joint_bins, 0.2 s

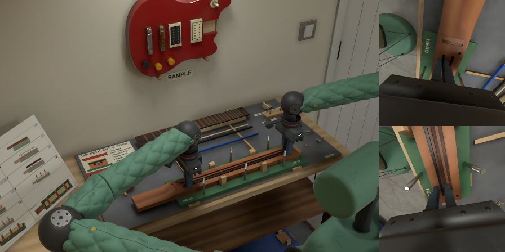R joints 131 49 -124 124 -69 75 -25, 618 -208 64, 0 0 -100, 100 0 0, 14. L joints 107 54 -95 124 103 -91 160, 619 202 64, 0 -1 -100, 100 0 0, 4. Torso joints 486. Base. Camera -478 721 1150, 74 -35 -57, -44 -90 -1

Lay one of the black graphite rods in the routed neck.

128 128 128 128 128 128 128 36 128 128 128 128 128 128 128 45 128 128 128 128
